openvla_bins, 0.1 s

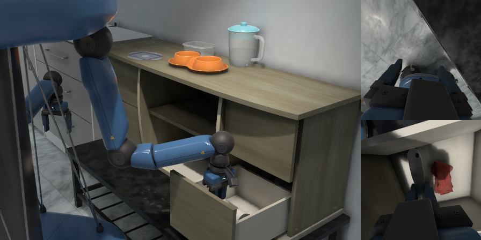R 120 271 1424, -4 90 44, 82 -22 52, 23. L -532 40 1873, 0 93 36, 98 8 -19, 94. Base. Camera 878, 0 -93 -36

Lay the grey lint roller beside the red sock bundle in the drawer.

126 137 130 125 123 134 1 128 128 128 128 128 128 255 128 128 128
